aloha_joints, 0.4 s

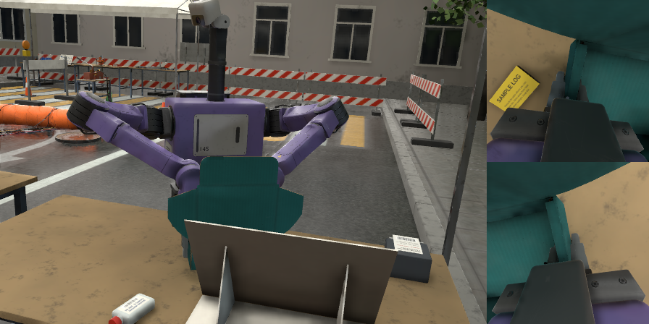R joints 114 47 48 118 -87 -68 102, 496 -199 847, 31 -5 -95, -16 -99 0, 14. L joints 109 16 55 96 -76 -62 89, 533 23 848, 30 -5 -95, -16 -99 0, 14. Torso joints 715. Base. Camera 1536 -476 1388, -90 36 -25, 36 93 6
[1.901, 0.272, 0.963, 1.684, -1.319, -1.081, 1.554, 0.15, 1.996, 0.815, 0.841, 2.054, -1.522, -1.187, 1.780, 0.15, 0.715, 0.000, 0.000, 0.000]

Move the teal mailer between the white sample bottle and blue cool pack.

[1.830, 0.237, 0.938, 1.642, -1.394, -1.028, 1.551, 0.10, 1.923, 0.795, 0.813, 2.031, -1.614, -1.140, 1.833, 0.10, 0.714, 0.000, 0.000, 0.000]
